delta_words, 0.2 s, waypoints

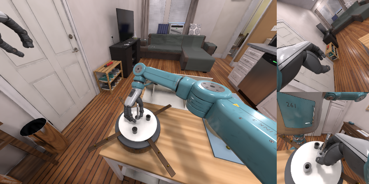R -4 373 269, 26 90 -35, -78 -1 -63, 30, tips 15 24 124, 21 69 125, 4 69 125. L -387 80 334, -1 94 34, 5 34 -94, 33, tips 15 -23 124, 21 -71 125, 4 -71 125. Base. Head 0 39. Camera 543, 0 63 78, 100 0 0

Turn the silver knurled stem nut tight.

R right 1 away 1 tipaway 0 close 1t500500500m500500500 L right 1 close 1t500501500i500500500m500500500 B500500500 E500500
